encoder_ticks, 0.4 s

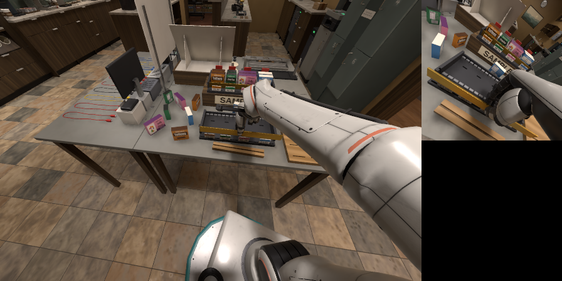R joints -33 -11 121 -30 44 20, 486 251 94, -3 -2 -100, 97 24 -3, 0, tips 22 56 176, 34 76 178, 10 77 178, -14 60 80, -31 59 72. Torso joints 316. Base. Camera 10 188 582, 58 26 -77, 41 -91 0
1670,1923,3429,1701,2545,2273,0,22,56,176,34,76,178,10,77,178,-14,60,80,-31,59,72,316,0,0,2048

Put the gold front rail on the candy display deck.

1690,2027,3323,1732,2551,2198,0,24,74,169,31,66,175,8,67,173,-15,62,79,-30,59,72,316,0,0,2048
